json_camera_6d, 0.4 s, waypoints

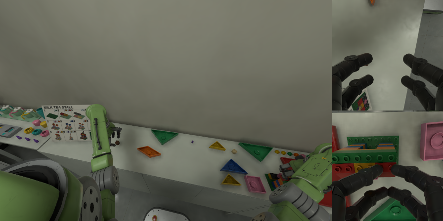R 672 359 626, 0 72 70, -98 -12 12, 10, tips 19 -14 144, 18 12 144, -18 6 144, -18 -7 144. L -334 190 713, 0 72 69, -14 69 -71, 42, tips 19 29 146, 18 -29 146, -18 -29 147, -18 29 147. Base. Camera 820, 0 -72 -70
{"right": {"position": [0.672, 0.359, 0.626], "rotation": [-0.175, 0.687, -0.705, -0.985, -0.124, 0.123], "gripper": 0.010, "thumb": [0.019, -0.014, 0.144], "index": [0.018, 0.012, 0.144], "middle": [-0.018, 0.006, 0.144], "ring": [-0.018, -0.007, 0.144]}, "left": {"position": [-0.334, 0.190, 0.713], "rotation": [0.991, 0.091, -0.102, -0.136, 0.688, -0.713], "gripper": 0.042, "thumb": [0.019, 0.029, 0.146], "index": [0.018, -0.029, 0.146], "middle": [-0.018, -0.029, 0.147], "ring": [-0.018, 0.029, 0.147]}, "base": [0.000, 0.000, 0.000]}

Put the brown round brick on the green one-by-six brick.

{"right": {"position": [0.671, 0.346, 0.613], "rotation": [-0.175, 0.689, -0.703, -0.985, -0.123, 0.124], "gripper": 0.045, "thumb": [0.019, -0.031, 0.147], "index": [0.018, 0.030, 0.146], "middle": [-0.018, 0.029, 0.146], "ring": [-0.018, -0.030, 0.146]}, "left": {"position": [-0.375, 0.210, 0.797], "rotation": [1.000, 0.010, -0.008, -0.013, 0.697, -0.717], "gripper": 0.042, "thumb": [0.019, 0.029, 0.146], "index": [0.018, -0.029, 0.146], "middle": [-0.018, -0.030, 0.146], "ring": [-0.018, 0.030, 0.147]}, "base": [0.000, 0.000, 0.000]}
